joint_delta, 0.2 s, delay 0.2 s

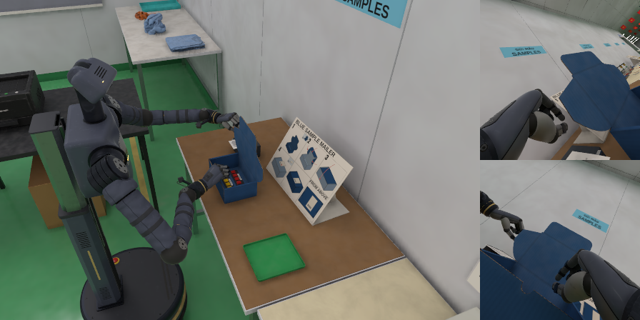R joints 33 36 -77 112 -65 -53 103, 528 -16 115, 82 33 -47, 44 17 88, 0, tips 15 38 124, 16 56 126, 6 43 74, -10 40 66, -22 39 59. L joints 34 44 -33 76 -34 35 87, 665 219 160, 56 -62 -56, -37 41 -83, 0, tips 15 -37 124, 16 -56 125, 6 -43 74, -10 -40 66, -22 -39 60. Torso joints 683. Base. Camera 202 -1211 1131, 24 76 -61, 95 -31 0

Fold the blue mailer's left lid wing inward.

R482490495456438506553500t500500500i500500500m500500500r500500500l500500500 L502498499496500502500500t500499500i500500500m500500501r500500500l500500500 B500500500
